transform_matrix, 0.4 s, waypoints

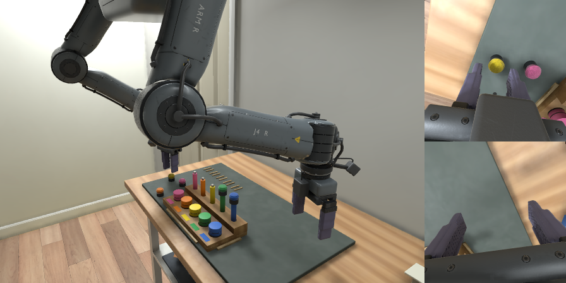R 246 -294 125, 2 0 -100, -26 -97 0, 94. L 138 295 69, 0 0 -100, 26 -97 0, 40. Base. Camera -260 -663 527, 50 80 -32, 85 -53 -1
right matrix: 0.966 -0.259 0.019 0.246 -0.259 -0.966 -0.004 -0.294 0.019 -0.001 -1.000 0.125; gripper: 0.094
left matrix: 0.966 0.258 0.001 0.138 0.258 -0.966 0.000 0.295 0.001 0.001 -1.000 0.069; gripper: 0.040
base: 0.000 0.000 0.000

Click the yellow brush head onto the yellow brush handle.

right matrix: 0.966 -0.258 0.019 0.245 -0.258 -0.966 -0.004 -0.294 0.019 -0.001 -1.000 0.125
left matrix: 0.966 0.257 0.002 0.137 0.257 -0.966 -0.001 0.294 0.002 0.002 -1.000 0.028
